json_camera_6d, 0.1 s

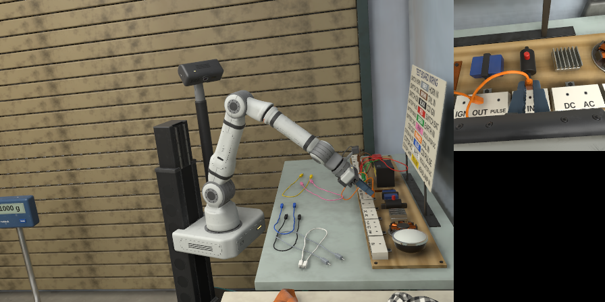R 519 146 1716, 78 63 2, -19 27 -94, 11. Base. Camera 1534, -12 -96 -25
{"arm": {"position": [0.519, 0.146, 1.716], "rotation": [0.601, -0.728, -0.329, -0.195, 0.265, -0.944], "gripper": 0.011}, "base": [0.000, 0.000, 0.000]}

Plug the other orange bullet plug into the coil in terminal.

{"arm": {"position": [0.509, 0.151, 1.720], "rotation": [0.603, -0.727, -0.328, -0.193, 0.266, -0.945], "gripper": 0.000}, "base": [0.000, 0.000, 0.000]}
